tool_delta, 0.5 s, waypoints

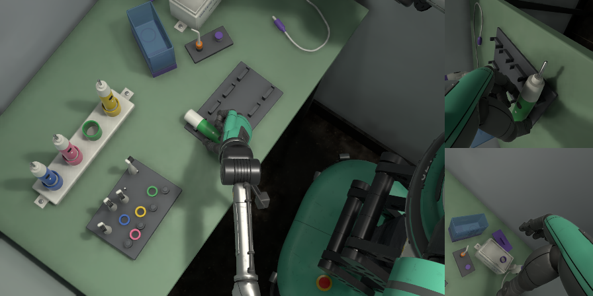R 30 955 615, 0 100 0, -91 0 42, 96, tips 15 -12 123, 21 106 124, 4 106 125, -13 107 122, -28 104 102. L 4 1276 370, -60 75 27, -62 -22 -76, 22, tips 14 -21 124, 15 -72 125, 6 -43 74, -10 -40 66, -21 -39 60. Base. Camera 1309, 1 97 26, 100 -2 0

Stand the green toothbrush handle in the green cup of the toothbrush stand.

R500500500 L500500500500500500492t501494500i500505500m500500500r500500500l500500500 B500500500
